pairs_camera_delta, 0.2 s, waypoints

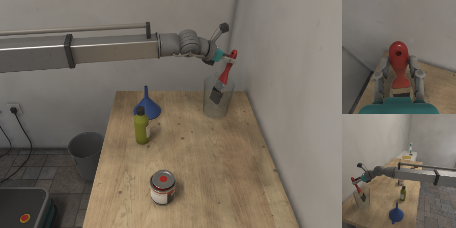R 218 -202 965, 82 14 55, 38 58 -72, 30. Camera 702, 1 -76 -64

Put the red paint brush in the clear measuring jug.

position x=-1 y=+36 z=+30 rotation rx=+0.3 ry=+0.6 rz=-0.7 grip=-30
